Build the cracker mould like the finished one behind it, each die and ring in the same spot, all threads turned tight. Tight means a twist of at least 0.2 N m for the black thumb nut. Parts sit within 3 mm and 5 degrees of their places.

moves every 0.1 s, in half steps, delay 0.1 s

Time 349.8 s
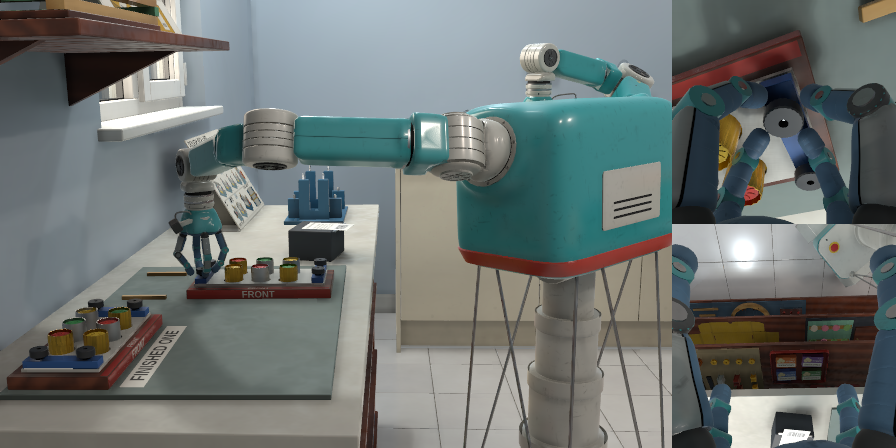C512 R618550708500600500424500435126t500427623i572500623m500572623r428500623e682514738 L430599627499600500426499432034t500523623i524500623m500476623r476500623e473528571

L502496498502382498500
L502498500500382500500
L500498498500382500500
L500498500500390500500
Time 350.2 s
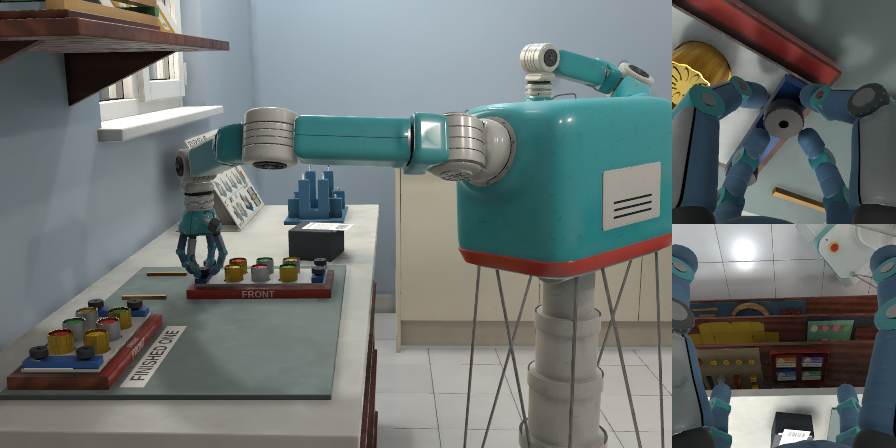C512 R618550708500600500424500435126t500427623i572500623m500572623r428500623e682514738 L430599627500600500505500400034t500523623i524500623m500476623r476500623e473528571

L500496498500430500500
hold
hold
hold
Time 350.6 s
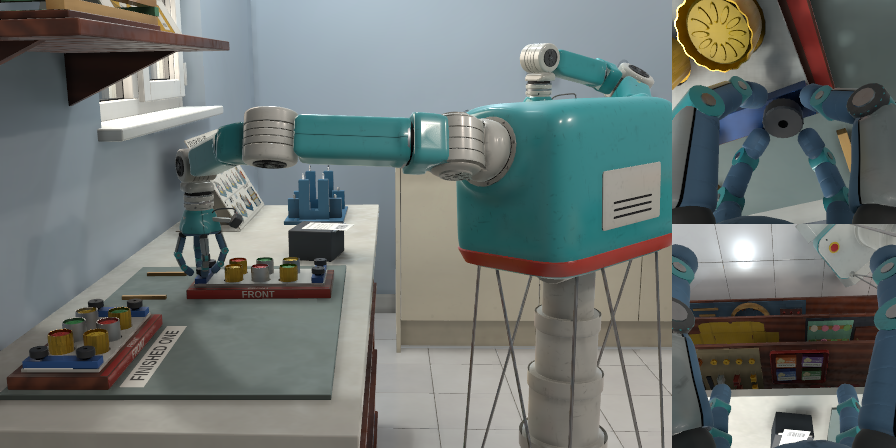C512 R618550708500600500424500435126t500427623i572500623m500572623r428500623e682514738 L430599627500600500535500406034t500523623i524500623m500476623r476500623e473527571

L500498500500504500500t500496500i495500500m500504500r504500500
L500498500500508500500
L502496500500516500500m500504500r504500500
L502496498500528500500t500496500i495500500m500504500r504500500e500496502
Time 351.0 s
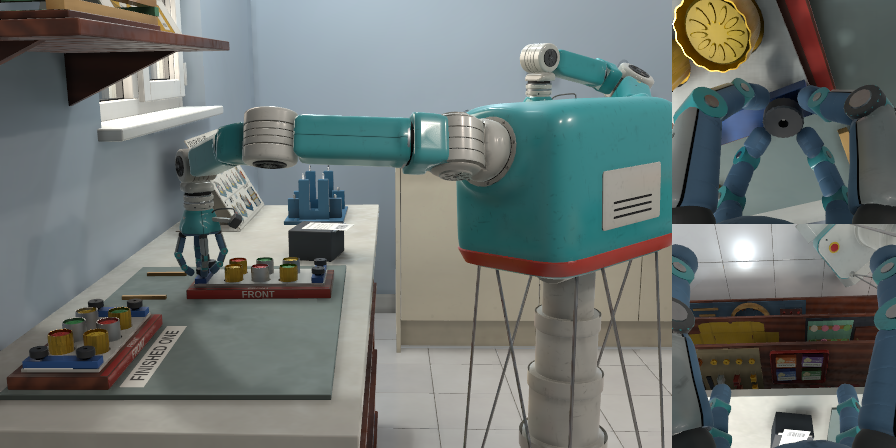C512 R618550708500600500424500435126t500427623i572500623m500572623r428500623e682514738 L430599627500600500531500405028t500520623i520500623m500479623r479500623e473527572

L500498498500564500500m500504500r504500500
L500498498500600500500t500493497i488500494m500512495r512500495
L500498498500616500500t500486492i478500487m500521488r521500488
L500498498500620502500t500485491i476500485m500522486r522500486
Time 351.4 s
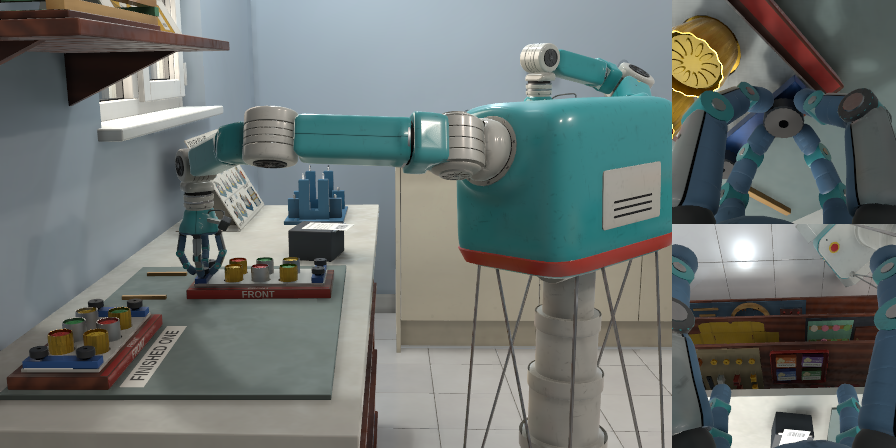C512 R618550708500600500424500435126t500427623i572500623m500572623r428500623e682514738 L430599627500600500477500403022t500518623i518500623m500482623r482500623e473528572

L500496498502620502500t500487492i478500487m500520488r520500488
L500496498500620500500t500486493i478500487m500521488r521500488
L500496500500620500500t500485492i476500486m500522487r522500487
L500496498500620502500i476500485m500523486r523500486e498498500
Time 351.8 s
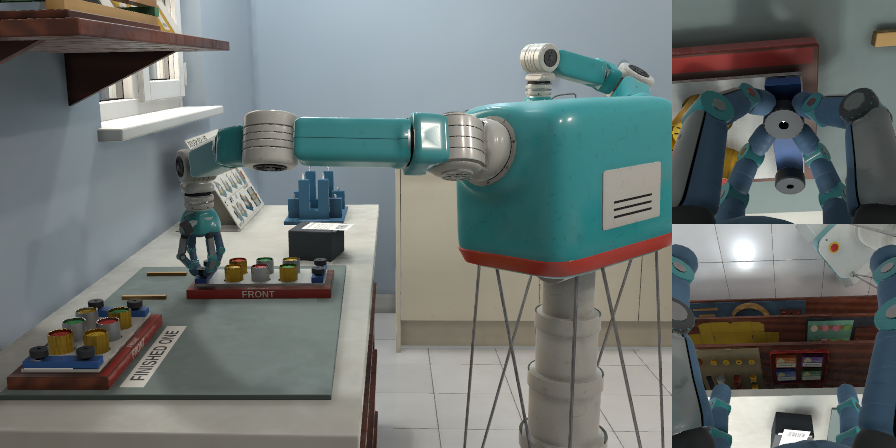C512 R618550708500600499424500435126t500427623i572500623m500572623r428500623e682514738 L430599627500600500406500466020t500517622i517500622m500483622r483500622e473529571

L500496498500620502500
L500496498500620500500
L500496498500620500500t500483489i473500482m500526483r526500483
L500496498500620502500t500485491i476500485m500523486r523500486
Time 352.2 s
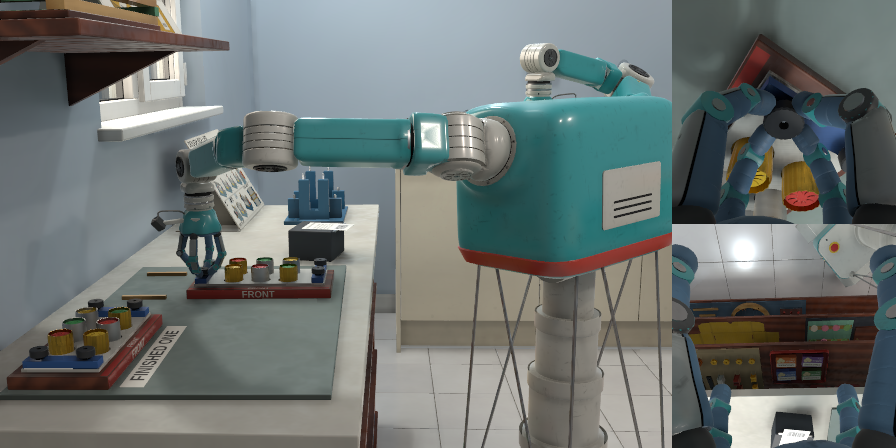C512 R618550708500600500424500435126t500427623i572500623m500572623r428500623e682514738 L430599627500600500409500542020t500517622i517500622m500483622r483500622e473529571

L500496498502620502500t500484491i475500484m500524485r524500485
L500496498500620500500
L500496498500620500500t500482489i472500481m500527482r528500482
L500496498500622500500t500479487i469500478m500530479r530500479
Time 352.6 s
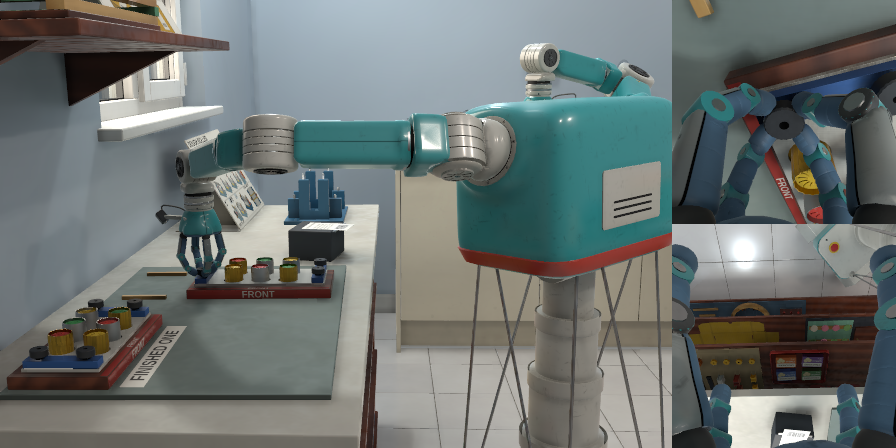C512 R618550708500600500424500435126t500427623i572500623m500572623r428500623e682514738 L430599627500600500475500597020t500517621i517500622m500483622r483500622e473530571

L500496498500620502500t500480488i470500479m500528480r529500480e500494500
L500496498500620502500t500484491i475500484m500524485r524500485
L500496498500620500500t500482489i472500481m500527483r527500482
L500496498500620500500t500479487i469500478m500529480r530500479
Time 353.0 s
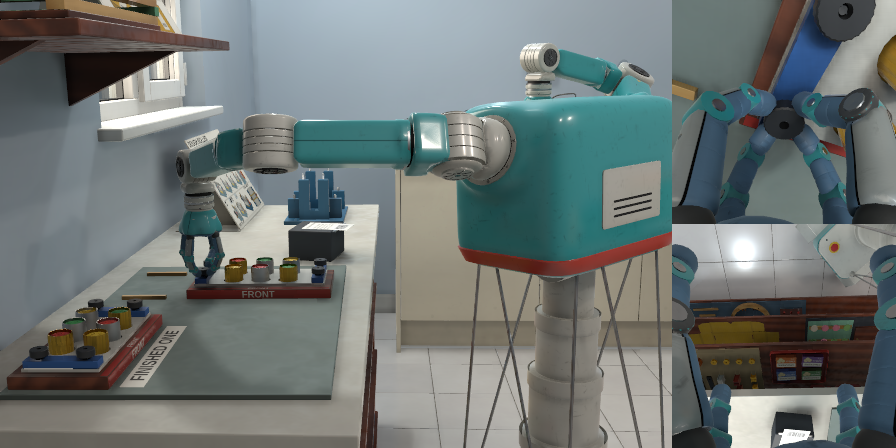C512 R618550708500600500424500435126t500427623i572500623m500572623r428500623e682514738 L430599627500600500560500580020t500517622i517500622m500483622r483500622e473530571

L500496498500620500500t500478486i468500476m500531478r532500477
L500496498500620500500
L500496498500620502500
L500496498502620502500
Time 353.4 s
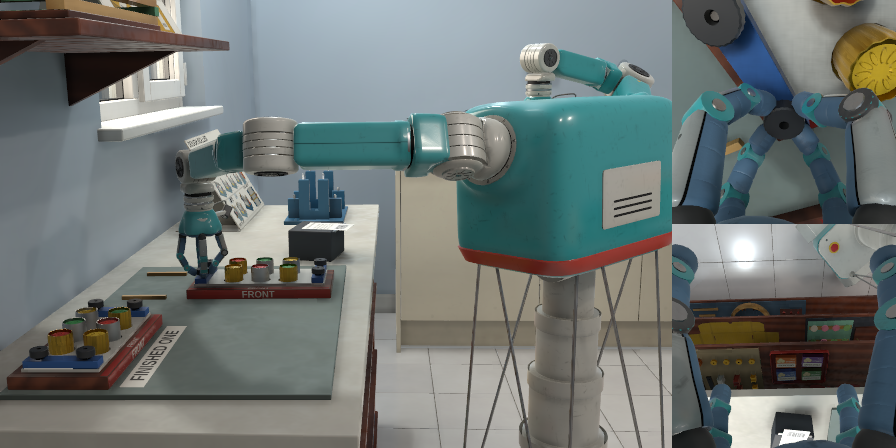C512 R618550708500600499424500435126t500427623i572500623m500572623r428500623e682514738 L430599627500600500600500504020t500517621i517500622m500483621r483500622e473531570

L500496498500620500500t500480488i470500479m500528481r528500480
L500496498500612500500t500484491i475500484m500523486r524500485
L500496498500572500500t500482489i472500481m500527483r527501482
Lt500484491i475501484m500523486r524501485
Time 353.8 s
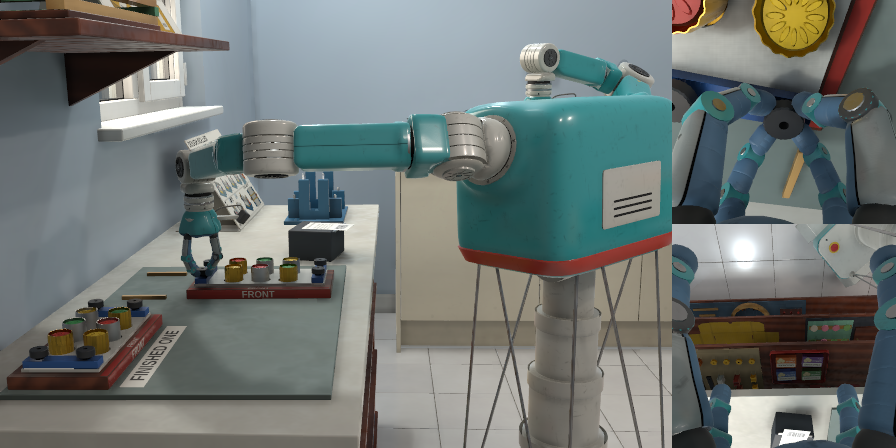C512 R618550708500600499424500435126t500427623i572500623m500572623r428500623e682514738 L430599627500600500571500430020t500517621i517500622m500483622r483500622e473532570

L500496498500504500500
Lt500481489i471501481m500527483r527501482
Lt500485492i476500486m500522487r523500487
L500496498500496500500t500495497i491500496m500508496r508500496
L500496498500490500500t500501500i501500500m500499500r499500500
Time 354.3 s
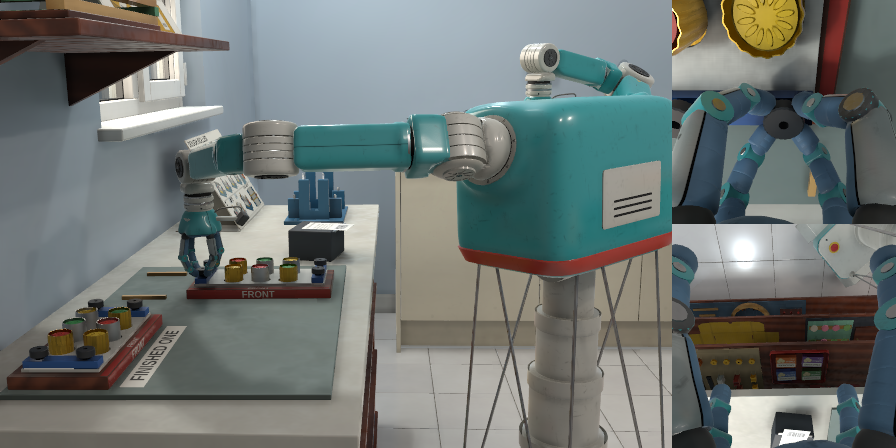C512 R618550708500600500424500435126t500427623i572500623m500572623r428500623e682514738 L430599627500600500568500427020t500517622i517500622m500483622r483500622e473532570

L500496500500474500500t500502500i502500500m500498500r498500500
L500496498500452500500t500503500i503500500m500497500r497500500
L502498500500422500500t500503500m500497500r497500500
L502498500500396500500i502500499
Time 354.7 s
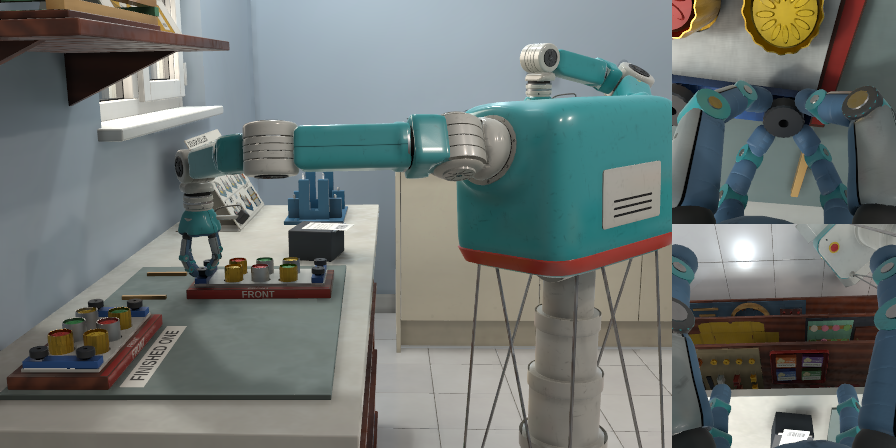C512 R618550708500600500424500435126t500427623i572500623m500572623r428500623e682514738 L430599626500600500585500448026t500520622i521500623m500480622r481500622e473532570

L502498500500386500500t500501500e500492502
L502496498500382500500t500502500i503500500m500497500r497500500
L500494500500382500500t500502501i503500501m500497501r497500501
L500496500502382498500t500503501i503500501m500497501r497500501
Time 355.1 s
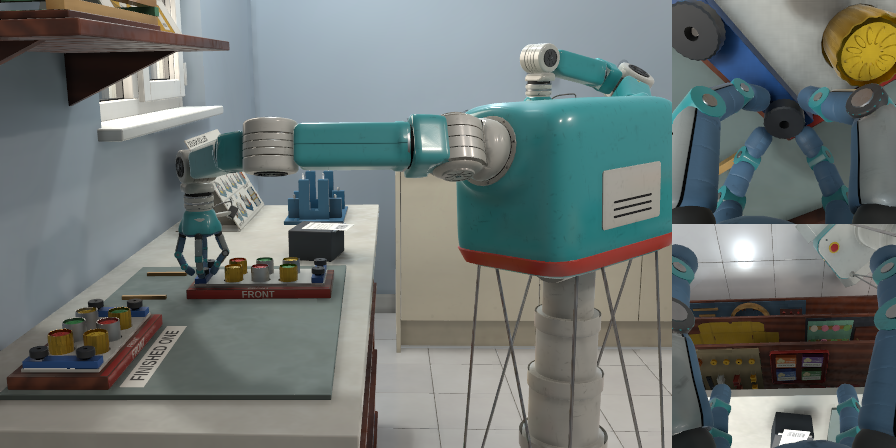C512 R618550708500600499424500435126t500427623i572500623m500572623r428500623e682514738 L430599627499600500596501529031t500522622i522500622m500478622r478500622e473531571

L502498500502382500500
L502498498500382500500r498500500
L502498498500382498500m500499500
L500498498500382498500r499500500
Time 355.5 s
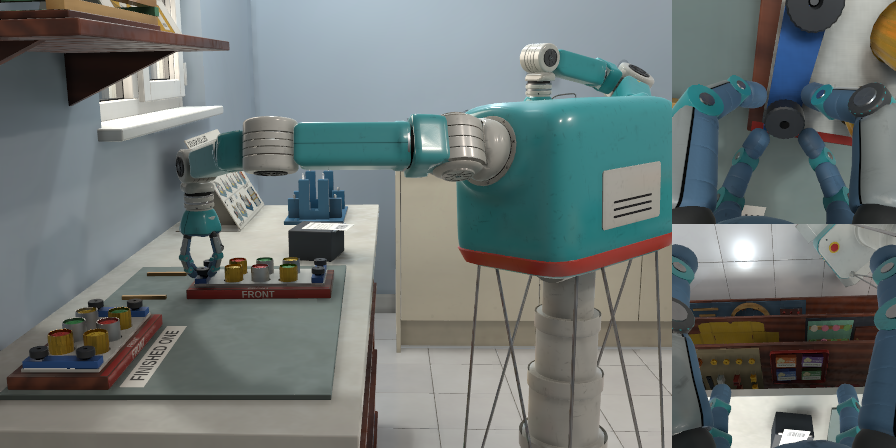C512 R618550708500600500424500435126t500427623i572500623m500572623r428500623e682514738 L430599627500600500529500596036t500525623i525500623m500475623r475500623e473531570

L500498498500382500500e500490502
L502496500500382500500
L502494500500382500500
L500498500500382500500
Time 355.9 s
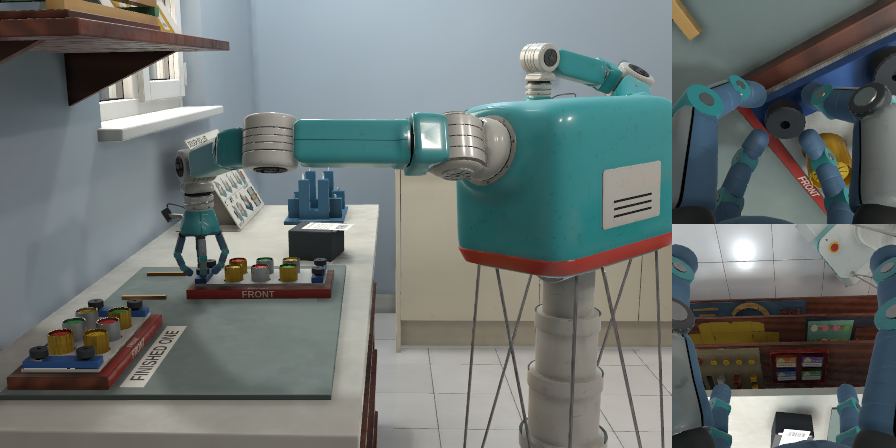C512 R618550708500600500424500435126t500427623i572500623m500572623r428500623e682514738 L430599627500600500455500589036t500525623i525500623m500475623r475500623e473529571

L500498500500382500500
L502498498500384500500
L502496498500382500500
L500496498502382500500
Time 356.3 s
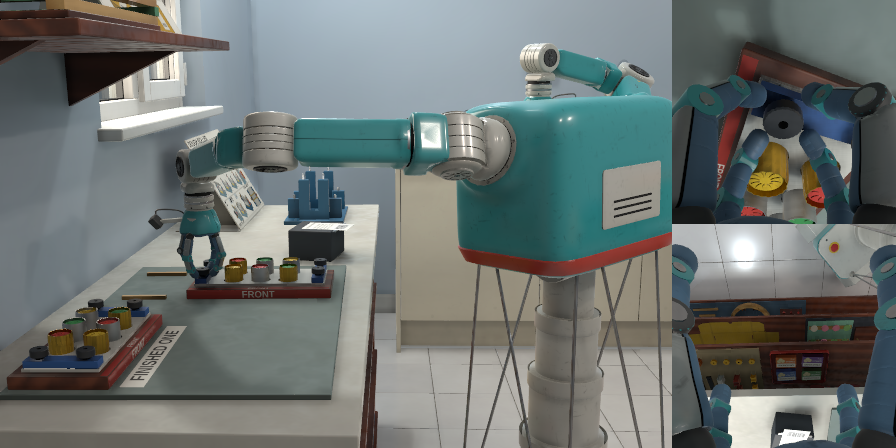C512 R618550708500600500424500435126t500427623i572500623m500572623r428500623e682514738 L430599627499600500403500523036t500525623i525500623m500475623r475500623e473529571

L500496500502382498500
L500498498500382498500
L502498500500382498500
Re500502500 L502498500500382500500e499490504
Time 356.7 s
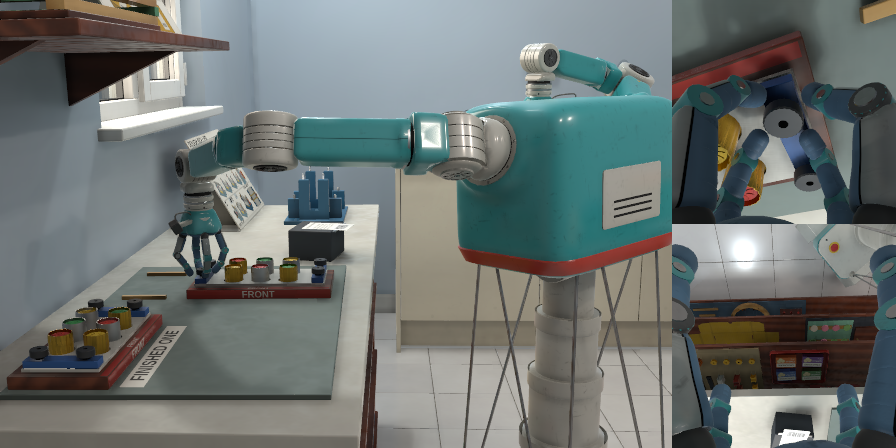C512 R618550708500600500424500435126t500427623i572500623m500572623r428500623e682514738 L430599627500600500427500432036t500525623i525500623m500475623r475500623e473529571

L500496498500382500500
L500496498500382500500
L500498498500382498500
L502498500500390498500
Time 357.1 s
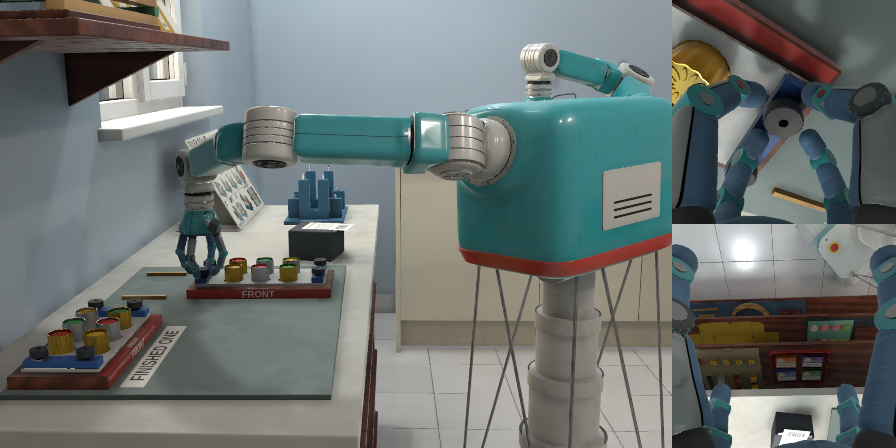C512 R618550708500600499424500435126t500427623i572500623m500572623r428500623e682514738 L430599627500600500494500400036t500525623i525500623m500475623r475500623e473527571

L502496500500432500500
L502496500500474500500
hold
L500498498
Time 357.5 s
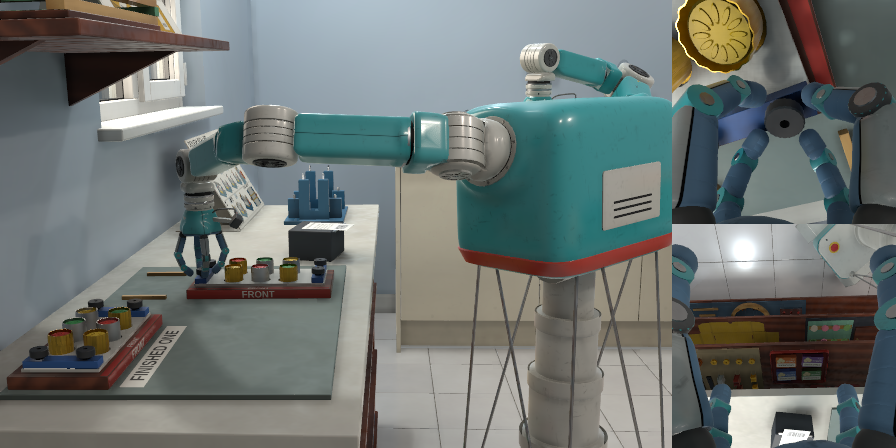C512 R618550708500600500424500435126t500427623i572500623m500572623r428500623e682514738 L430599627500600500535500406036t500525623i525500623m500475623r475500623e473527572

Lt500497500i496500500m500504500r504500500
L500498498500504500500t500489500i489500500m500511500r511500500
L500496498500508500500t500493497i490500496m500511496r510500496
L502496500500516500500t500498500i498500500m500502500r502500500
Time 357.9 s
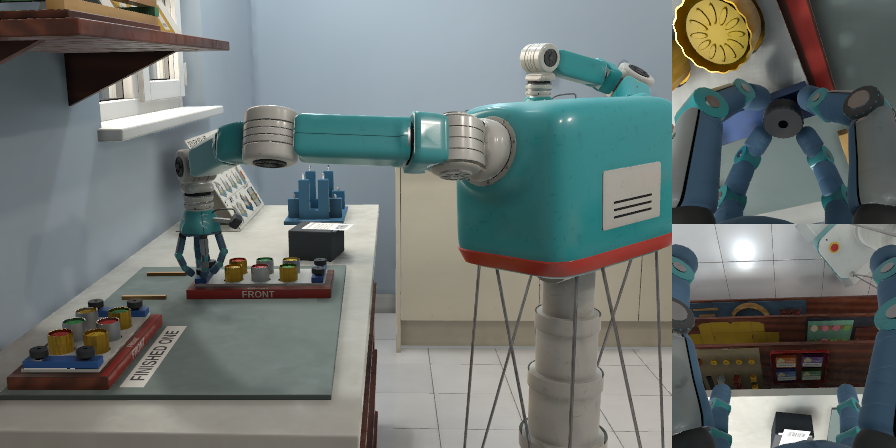C512 R618550708500600500424500435126t500427623i572500623m500572623r428500623e682514738 L430599626500600500532500405023t500518623i519500623m500481623r482500623e473527572

L502496500500528500500t500498499i497500499m500503499r502500499
L500496500502564502500t500486494i481500491m500519491r518500491
L500496498502600502500t500476486i467500478m500532478r532500478
L500496498500616502500t500476485i467500477m500533477r533500477
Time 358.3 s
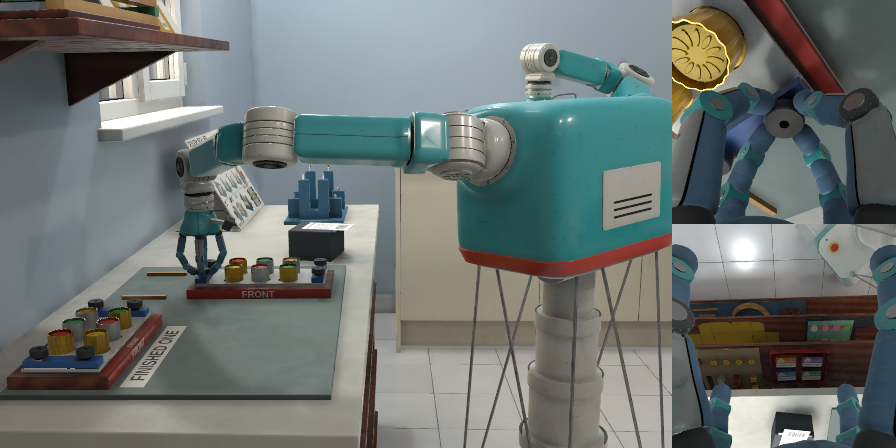C512 R618550708500600500424500435126t500427623i572500623m500572623r428500623e682514738 L430599627500600500477500403020t500517622i517500622m500483622r483500622e473528571

L500496498498618502500m500532477
L500496498500620500500
L500496498500620500500r531500478
L500496498500620502500e500500498
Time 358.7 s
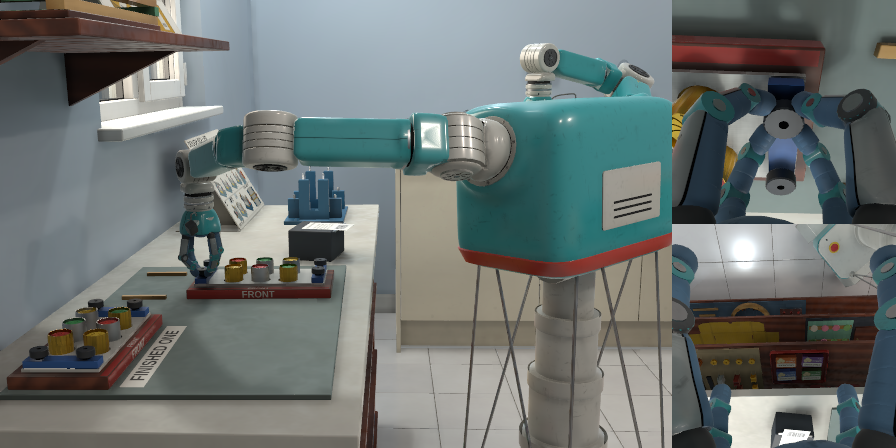C512 R618550708500600500424500435126t500427623i572500623m500572623r428500623e682514738 L430599627500600500410500456020t500516622i517500622m500483622r483500622e473529571

L500496498500622502500
L500496498500622500500
L500496498500620500500
L500496498500620502500t500481489i473500483m500527483r527500484
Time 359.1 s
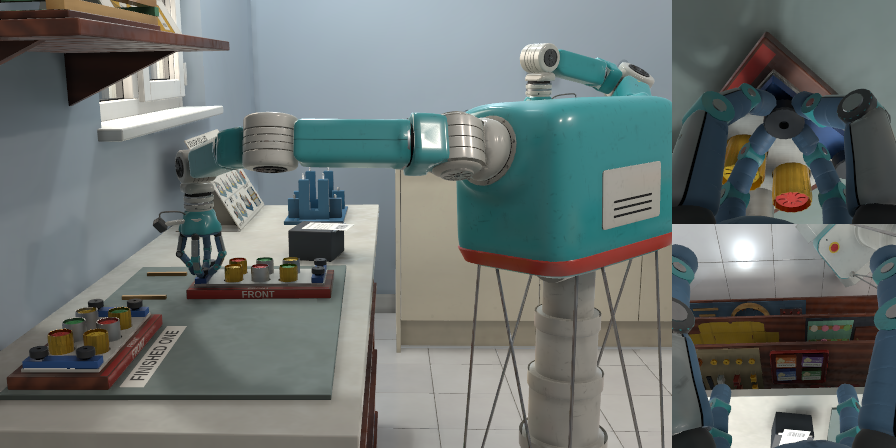C512 R618550708500600500424500435126t500427623i572500623m500572623r428500623e682514738 L430599627500600500405500532020t500516622i517500622m500483622r483500622e473530571

L500496498502620502500t500480488i472500481m500529481r528500482
L500496498500618500500t500481489i473500483m500527483r527500483e500498500
L500496500500618500500
L500496500500620502500t500478486i470500479m500530479r530500479
